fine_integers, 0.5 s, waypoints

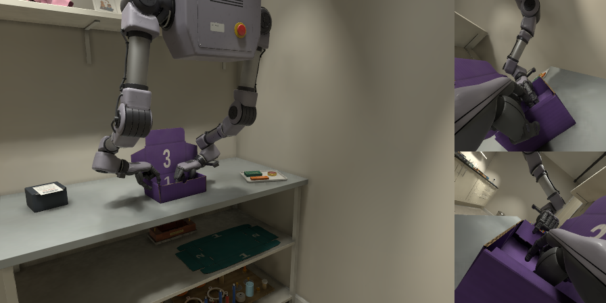R 278 -5 25, -2 44 -90, -5 90 44, 13, tips 16 28 124, 22 67 125, 5 43 74, -11 40 66, -27 37 59. L 260 129 65, 3 -48 -88, -6 87 -48, 11, tips 15 -29 123, 22 -67 124, 5 -43 72, -11 -40 64, -27 -38 58. Base. Camera -894 579 461, 79 -57 -21, -58 -81 0
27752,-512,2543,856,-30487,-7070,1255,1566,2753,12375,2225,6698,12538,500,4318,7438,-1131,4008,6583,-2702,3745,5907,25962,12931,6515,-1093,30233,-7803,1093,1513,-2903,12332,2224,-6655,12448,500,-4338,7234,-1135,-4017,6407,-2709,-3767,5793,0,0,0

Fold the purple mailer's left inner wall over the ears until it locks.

27478,-563,1786,938,-30453,-7240,3899,1114,79,12468,2203,6661,12537,500,4355,7385,-1157,4073,6506,-2710,3758,5902,25822,13192,5311,-1073,30250,-7788,0,1551,-3380,12205,2152,-6079,12331,500,-4340,6967,-1131,-4013,6289,-2711,-3867,5574,25,-10,8
